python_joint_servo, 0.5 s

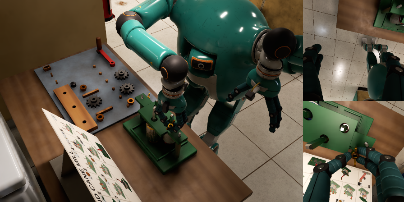R joints 122 14 -70 65 98 -96 -26, 462 147 196, -1 0 -100, -25 97 1, 8, tips 0 -12 145, 12 14 145, -12 13 147. L joints -1 114 55 118 -55 104 -42, 323 333 305, 0 0 -100, 0 -100 0, 126, tips 0 75 145, 12 -74 147, -12 -74 147. Torso joints 425. Base. Camera 926 521 928, -49 -48 -73, -72 70 2
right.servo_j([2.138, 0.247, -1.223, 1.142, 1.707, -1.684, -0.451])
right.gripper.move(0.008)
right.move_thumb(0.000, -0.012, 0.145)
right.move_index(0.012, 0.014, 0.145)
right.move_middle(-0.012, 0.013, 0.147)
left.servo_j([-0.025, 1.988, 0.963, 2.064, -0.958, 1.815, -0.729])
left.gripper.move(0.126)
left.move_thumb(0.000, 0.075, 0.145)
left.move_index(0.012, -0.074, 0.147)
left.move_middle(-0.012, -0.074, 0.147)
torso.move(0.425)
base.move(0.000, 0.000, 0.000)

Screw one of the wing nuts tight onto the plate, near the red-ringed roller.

right.servo_j([2.147, 0.161, -1.219, 1.098, 1.687, -1.669, -0.510])
right.gripper.move(0.000)
right.move_thumb(0.000, -0.004, 0.141)
right.move_index(0.012, 0.009, 0.144)
right.move_middle(-0.012, 0.003, 0.143)
left.servo_j([-0.025, 1.987, 0.963, 2.064, -0.958, 1.816, -0.729])
